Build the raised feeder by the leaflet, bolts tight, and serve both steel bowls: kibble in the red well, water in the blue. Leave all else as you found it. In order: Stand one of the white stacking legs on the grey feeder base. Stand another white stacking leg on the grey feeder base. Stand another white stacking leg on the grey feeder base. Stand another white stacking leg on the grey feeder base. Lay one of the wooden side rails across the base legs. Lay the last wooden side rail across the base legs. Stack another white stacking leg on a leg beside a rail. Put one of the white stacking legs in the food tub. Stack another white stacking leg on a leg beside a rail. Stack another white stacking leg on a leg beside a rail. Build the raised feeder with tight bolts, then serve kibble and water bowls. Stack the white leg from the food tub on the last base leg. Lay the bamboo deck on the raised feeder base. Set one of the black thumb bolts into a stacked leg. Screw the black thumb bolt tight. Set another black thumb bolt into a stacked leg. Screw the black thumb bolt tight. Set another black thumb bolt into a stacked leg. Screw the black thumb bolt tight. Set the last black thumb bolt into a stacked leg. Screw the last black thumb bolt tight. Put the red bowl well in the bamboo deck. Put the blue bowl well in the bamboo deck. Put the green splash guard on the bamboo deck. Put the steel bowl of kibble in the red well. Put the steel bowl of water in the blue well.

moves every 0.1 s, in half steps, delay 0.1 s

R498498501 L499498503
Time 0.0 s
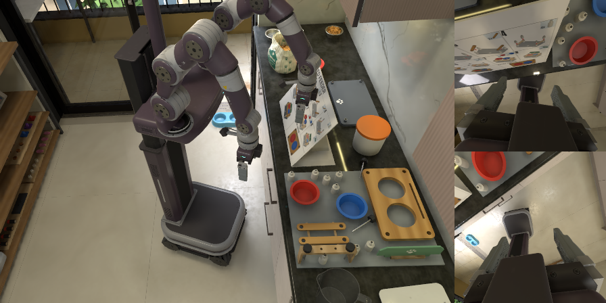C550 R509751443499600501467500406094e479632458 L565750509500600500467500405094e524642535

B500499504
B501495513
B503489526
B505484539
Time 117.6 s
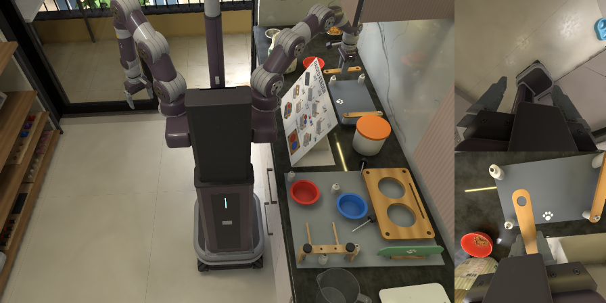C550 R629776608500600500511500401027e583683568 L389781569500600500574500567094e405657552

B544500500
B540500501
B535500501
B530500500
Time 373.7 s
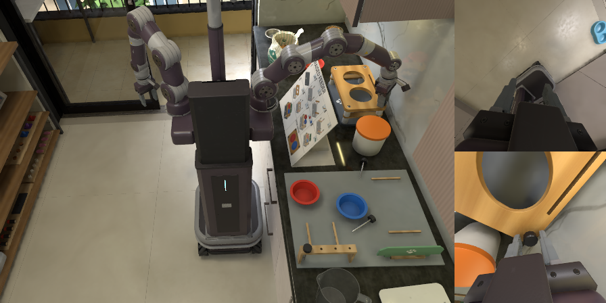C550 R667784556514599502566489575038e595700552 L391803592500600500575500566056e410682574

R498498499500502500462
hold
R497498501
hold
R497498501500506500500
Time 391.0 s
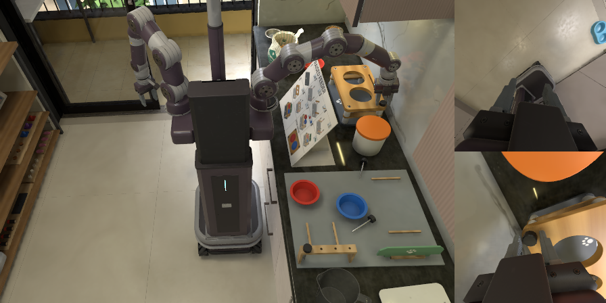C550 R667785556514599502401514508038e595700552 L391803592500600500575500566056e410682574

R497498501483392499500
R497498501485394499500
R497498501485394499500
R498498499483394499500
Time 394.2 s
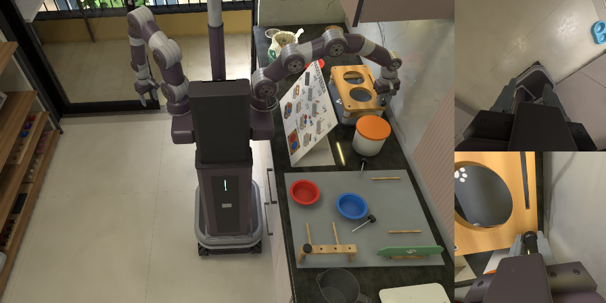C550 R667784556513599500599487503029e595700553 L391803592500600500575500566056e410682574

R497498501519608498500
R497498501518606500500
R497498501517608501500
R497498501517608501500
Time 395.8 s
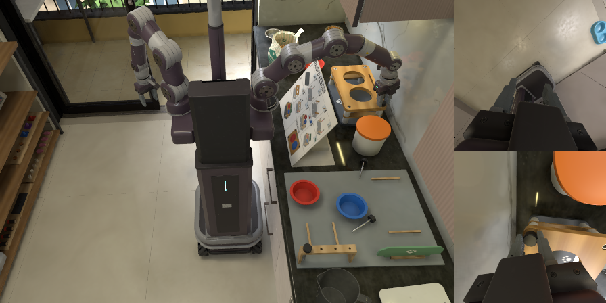C550 R667785556513599501404512474029e595701553 L391803592500600500575500566056e410682574

R497498501508536497500
R497498501508540497500
R497498501511564496500
R497498501514582498500
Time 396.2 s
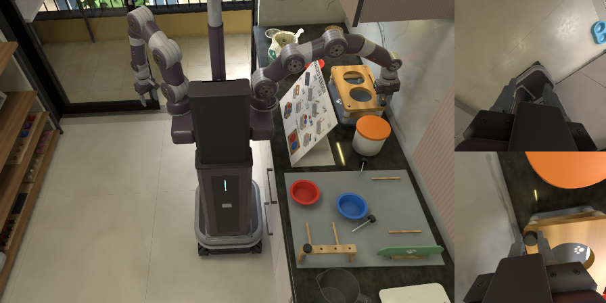C550 R667785556513599501401513504029e595700552 L391803592500600500575500566056e410682574

R497498501510560498500
R497498501504524497500
R497498501501504498500
hold
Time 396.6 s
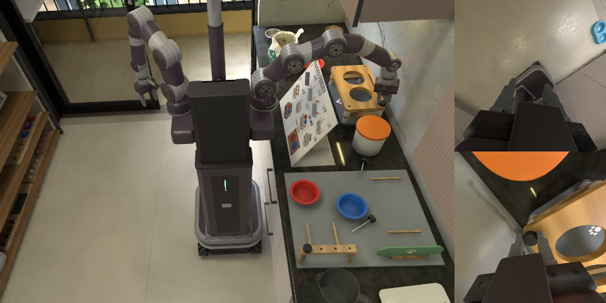C550 R667785556514599501408512538029e595700552 L391803592500600500575500566056e410682574

R497498501501500498510
R497498501501500498509
R499496502499492497500
R500498500494456499500
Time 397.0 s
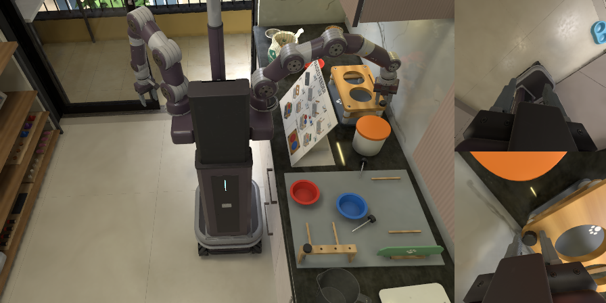C550 R667785556514599502408513538038e595700552 L391803592500600500575500566056e410682574

R498498499487416499500
R498498499483396499500
R498496499483392499500
R498498499483394499500
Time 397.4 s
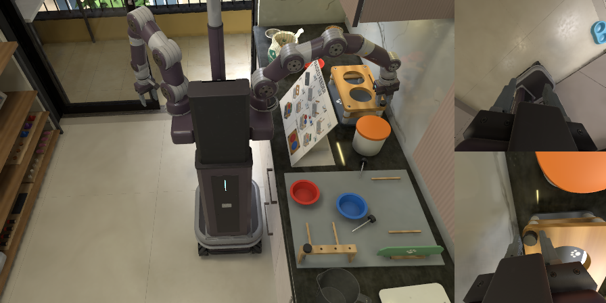C550 R667785556515599501403514478038e595700552 L391803592500600500575500566056e410682574

R498498499483394499500
R497498501485392499500
R497498501485392499500
R498498499483394499500
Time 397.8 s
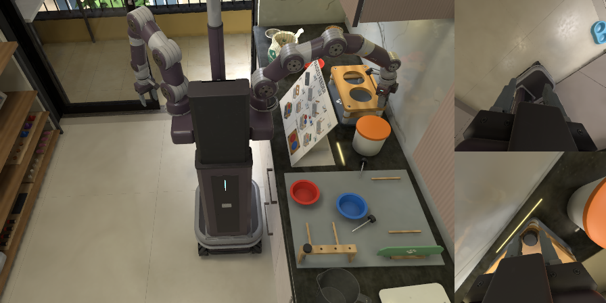C550 R667785556514599502448509415038e595700552 L391803592500600500575500566056e410682574

R498496499483394499500
R498496499483392499500
R498498499483392499500
R497498501483394499500
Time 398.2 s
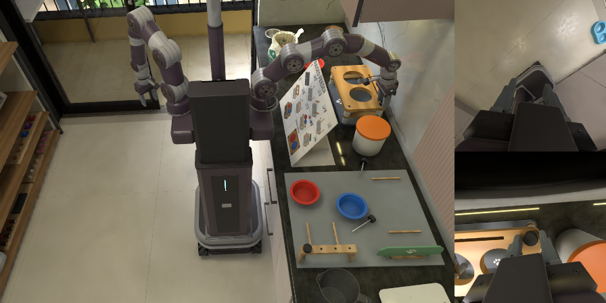C550 R667784556514599502524498403038e595700552 L391803592500600500575500566056e410682574

R499498502483394499500
R500498500483394499500
R498498499483394499500
R498498499483392499500
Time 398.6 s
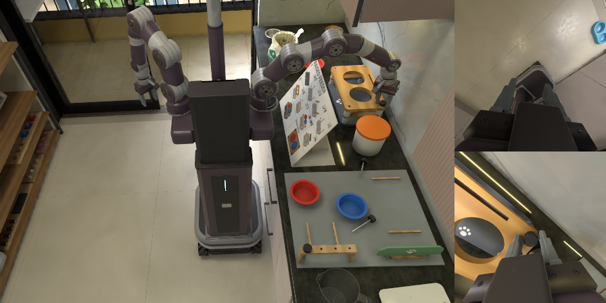C550 R667785556514599502585488449038e595700552 L391803592500600500575500566056e410682574

R497498501483392499500
R497498501483394499500
R498496499485394499500
R498496499485394499500
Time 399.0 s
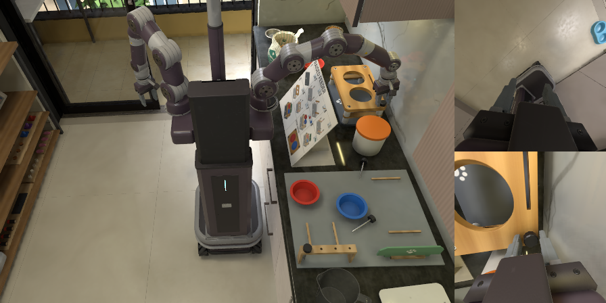C550 R667785556514599501596486525038e595700552 L391803592500600500575500566056e410682574

R498498499486400498500
R498498499490436498500
R498498499496476498500
hold
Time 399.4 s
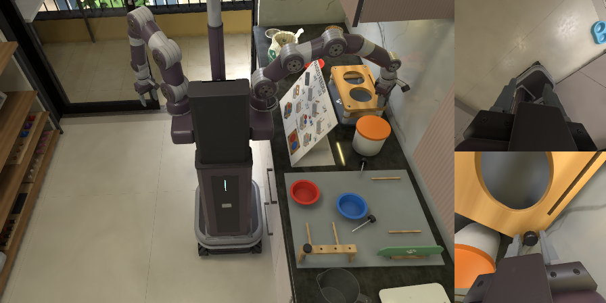C550 R667785556514599502566489574038e595700552 L391803592500600500575500566056e410682574

R497498501500500500462
hold
hold
hold
R498498499500508500500
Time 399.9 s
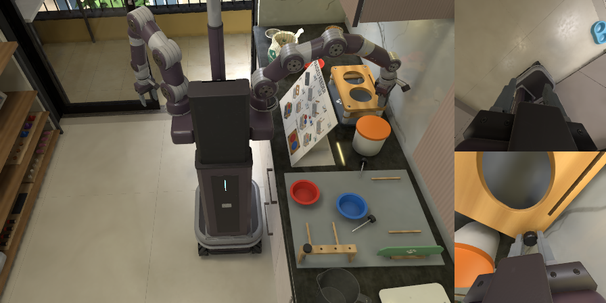C550 R667785556514599502565489575029e595700552 L391803592500600500575500566056e410682574

R498498499506544501500
R497498501513584500500
R497498501518604500500
R497498501521606499500
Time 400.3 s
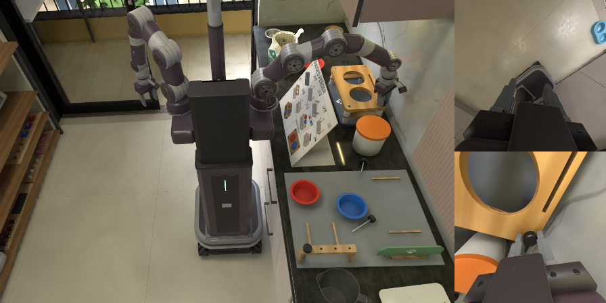C550 R667785556513599500585488551029e595700553 L391803592500600500575500566056e410682574

R498498499519606498500
R498498499517608497500
R497498501517608497500
R497498501516608499500
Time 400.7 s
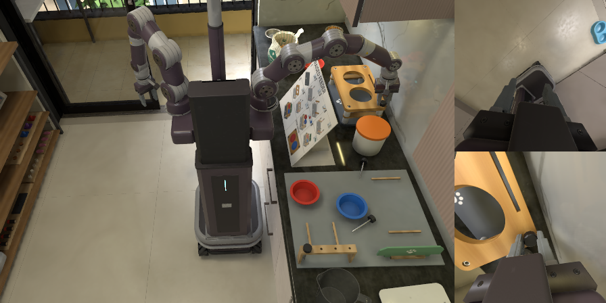C550 R667785556513599501596487474029e595701552 L391803592500600500575500566056e410682574

R497498501517606501500
R497498501519606502500
R496500500520608500500
R496500500517608501500
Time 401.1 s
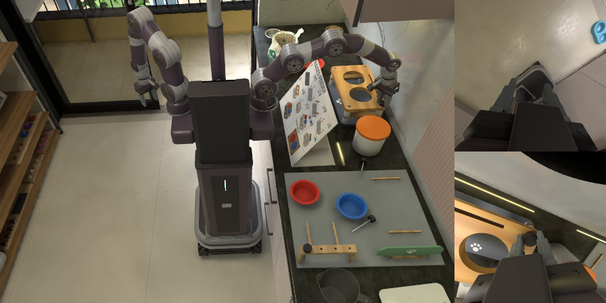C550 R667784556515599501549494413029e595700552 L391803592500600500575500566056e410682574

R496500500519608502500
R496498503522606501500
R496498503522606501500
R496498503520602500500
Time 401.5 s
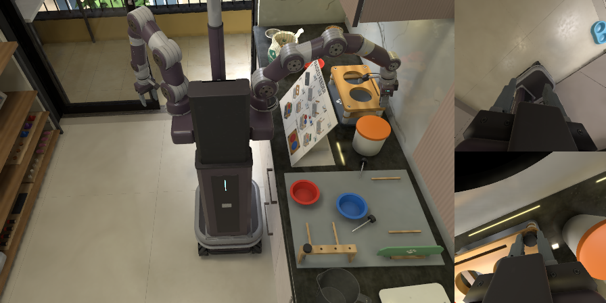C550 R667785556515599500473504404029e595700553 L391803592500600500575500566056e410682574

R496498503516578499500
R496498503514552498500
R497498501500496500500
hold
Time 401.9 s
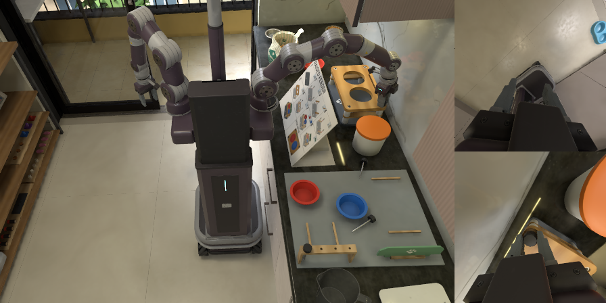C550 R667785556514599500425511434029e595700553 L391803592500600500575500566056e410682574

hold
hold
hold
R498496499503526499500
R498496499504548500500
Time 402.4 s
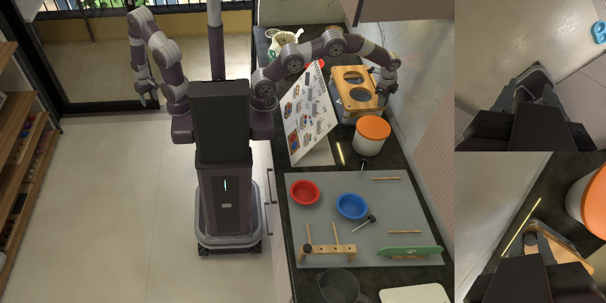C550 R667785556514599500431510428029e595701553 L391803592500600500575500566056e410682574

R498496499505540498500
hold
hold
hold
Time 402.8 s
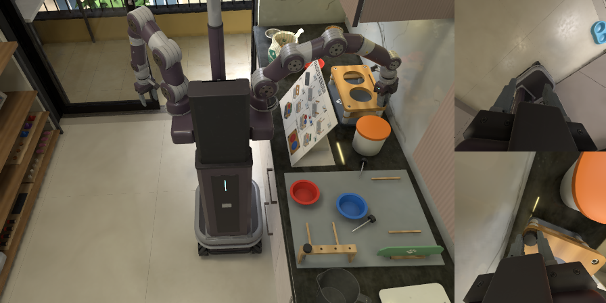C550 R667785556513599498417510446029e595701553 L391803592500600500575500566056e410682574

R498496499503504499511
hold
R498498499
hold
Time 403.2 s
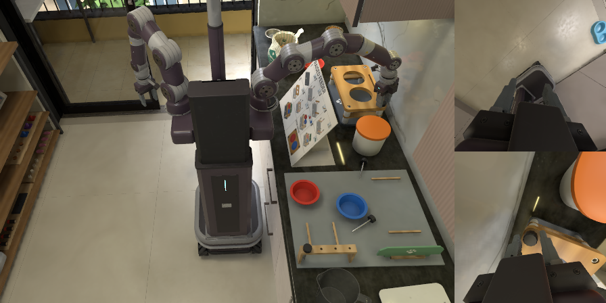C550 R667784556513599498416510447040e595701553 L391803592500600500575500566056e410682574

R495496506
R489488515
R475480526501496498488
R456476537501492498500
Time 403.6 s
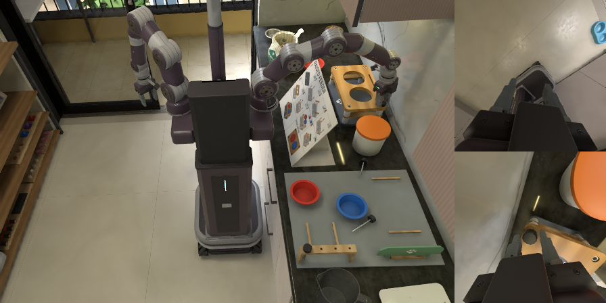C550 R666784557513599499416511447040e594700554 L391803592500600500575500566056e410682574

R438474519500484500500
R429468478499470502500
R424468446500460504500
R424470440500456504500
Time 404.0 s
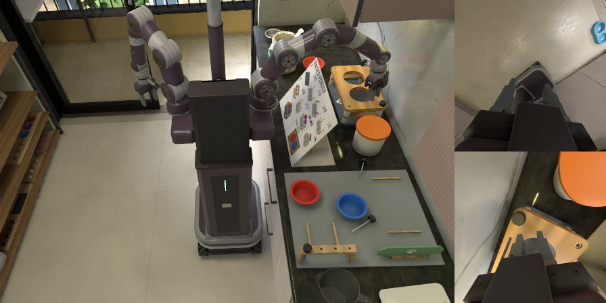C550 R655779559515599500423512437028e585690554 L391804592500600500575500566056e410682574

R436478452498452504500
R454488472498446504500
R469494486498442504500
R473496492497440505500
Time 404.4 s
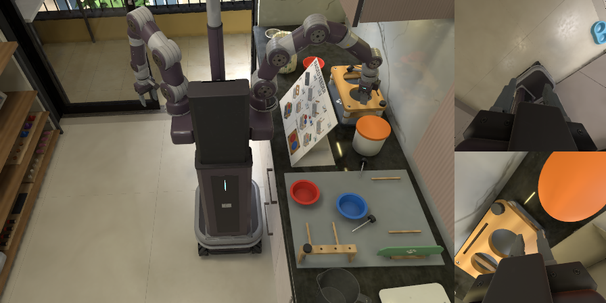C550 R642774549512599505450511414028e575682548 L390804592500600500575500566056e410682574

R473498492496440505500
R471498491496440503500
R470498493497440501500
R472498494496438503500
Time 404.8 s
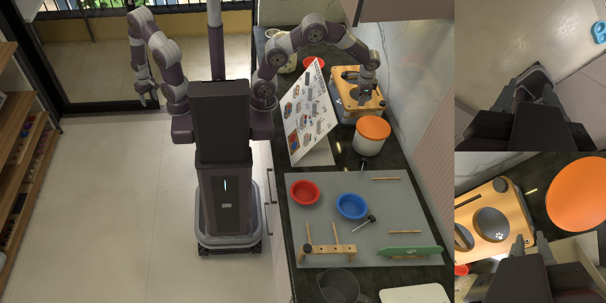C550 R636774548507599508491508401028e573681547 L391803592500600500575500566056e410682574

R473498492495440502500
R476498491496440500500
R476498486496442500500
R477498483495442502500
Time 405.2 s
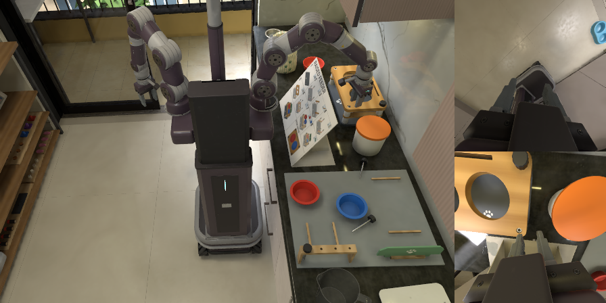C550 R631774546504600508535506407028e570680547 L391803592500600500575500566056e410682574

R476498467495446502500
R473496441497454501500
R473492417497464501500
R478490401496474500500
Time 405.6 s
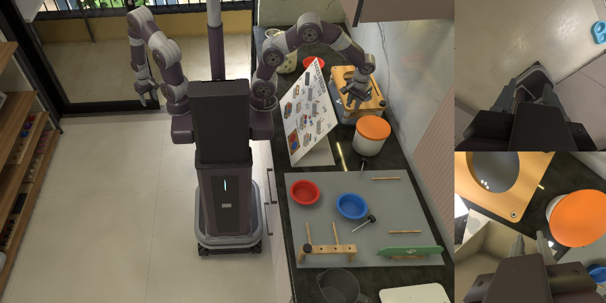C550 R626773538501600506568504427028e568679544 L391804592500600500575500566056e410682574

R484492393496478500500
R488496390496478500500
R495512394496480500500
R506536403496482500500
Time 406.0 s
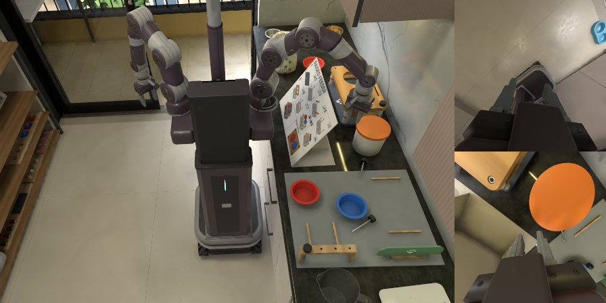C550 R623772516500600505581503441028e567679536 L390804592500600500575500566056e410682574

R519558418496484498500
R529576434496486498500
R535586444496488498500
R536590451496488498500
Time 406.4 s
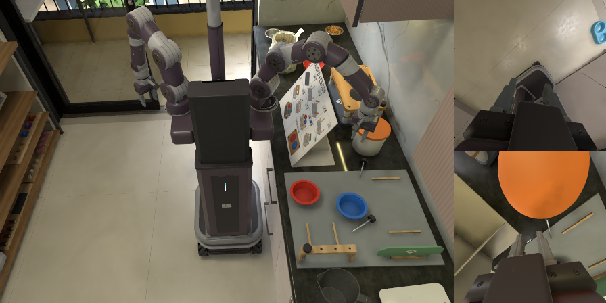C550 R626783499500600504588502452028e575688525 L390803592500600500575500566056e410682574

R532578460496490498500
R523558471496492498500
R515532483
R506512492497498496500
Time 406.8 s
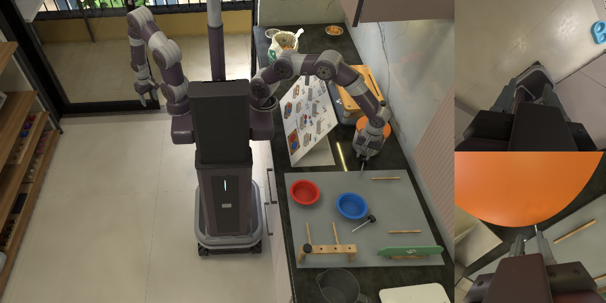C550 R633799490499600503591502459028e584701518 L391803592500600500575500566056e410682574

hold
hold
hold
hold
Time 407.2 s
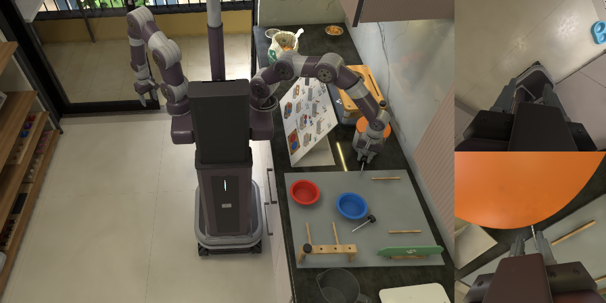C550 R633801489501600502592500460028e585702517 L391803592500600500575500566056e410682574

R503514499
R505530498497500501500
R505540498
R504542500
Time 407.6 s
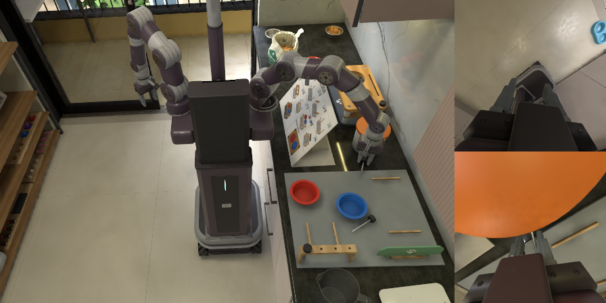C550 R634805488500600501592500460028e586705516 L391803592500600500575500566056e410682574

R502540501
R500530500
R499514502
R499504502
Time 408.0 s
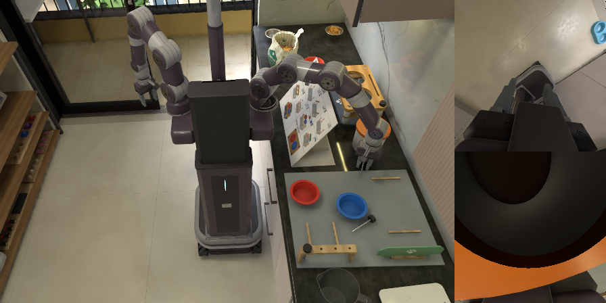C550 R635813488500600501592500460028e589710515 L391803592500600500575500566056e410682574

hold
R499498502500500500472
hold
hold
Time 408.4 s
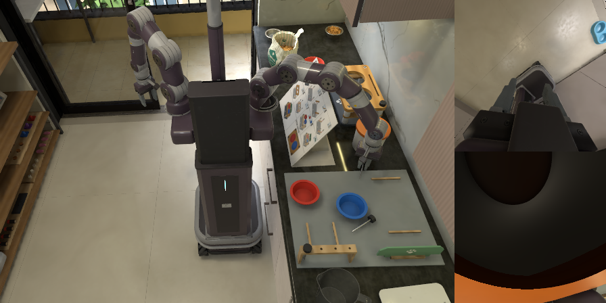C550 R635813488500600501592500460005e589711515 L391803592500600500575500566056e410682574

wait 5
R499496502
hold
hold
hold
L498500504
L497504512503500504500
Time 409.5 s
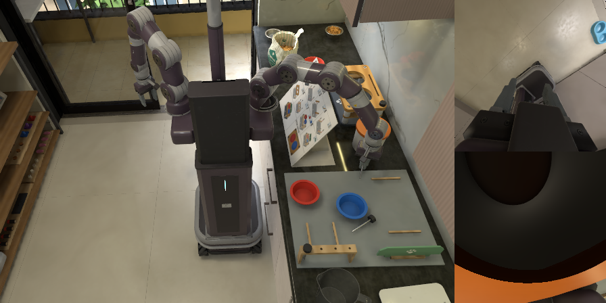C550 R635813488500600501592500460005e589711515 L391803592500600500575500566056e410682574

L496508527507500508500
L497514545512500512500
L500516566519500516500
Re500502500 L509516588528500515500e510514540
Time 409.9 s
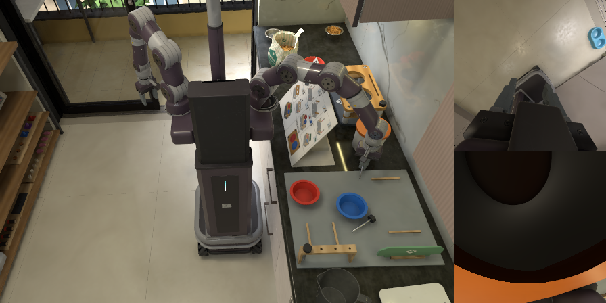C550 R635813488500600501592500460005e589711515 L390805597495600505575501566056e410683576

L525514607537500515500e515520547
L546510623548500511500e525524554
L576504635556502502500e535530556
L604494640564506490500e543534560
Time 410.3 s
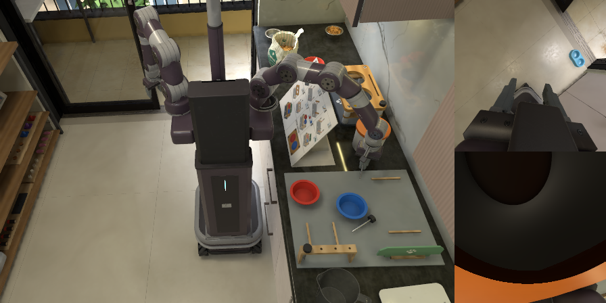C550 R635813488500600501592500460005e589711515 L395808618483594529575493566056e414687585

L637486635567508476500e552542564
L666478627567510461500e560550566
L686480612567512447500e573568574
R497498501 L696490595562514439500e589592579
